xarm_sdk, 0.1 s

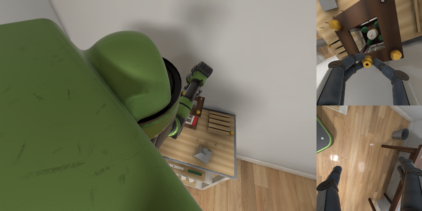R 340 -316 110, 40 -15 -90, 85 -31 43, 126, tips 0 -75 146, 12 74 147, -12 74 147. L 518 565 242, 16 -14 -98, -35 92 -19, 17, tips 0 15 145, 12 -18 146, -12 -18 146. Base. Head 68 55. Camera 61 69 998, 22 54 -82, 93 -38 0
right.set_servo_cartesian([339.9, -316.2, 110.4, 154.8, 0.0, 69.9])
right.set_gripper_position(850)
right.move_thumb(0.0, -74.9, 145.6)
right.move_index(11.5, 73.7, 146.7)
right.move_middle(-11.5, 73.7, 146.7)
left.set_servo_cartesian([517.9, 564.8, 242.2, -169.2, 5.6, -158.3])
left.set_gripper_position(112)
left.move_thumb(0.0, 15.5, 144.9)
left.move_index(11.5, -18.3, 146.0)
left.move_middle(-11.5, -18.3, 146.4)
base.move(0.0, 0.0, 0.0)
head.move(67.7, 54.6)

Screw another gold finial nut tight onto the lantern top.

right.set_servo_cartesian([339.6, -316.1, 110.6, 154.8, -0.1, 69.9])
right.move_index(11.5, 73.6, 146.8)
right.move_middle(-11.5, 73.6, 146.8)
left.set_servo_cartesian([484.9, 552.2, 255.5, -160.1, 6.3, -134.3])
left.set_gripper_position(12)
left.move_thumb(0.0, 4.5, 140.9)
left.move_index(11.5, -9.3, 143.0)
left.move_middle(-11.5, -8.4, 143.4)
base.move(-0.1, 0.1, 0.0)
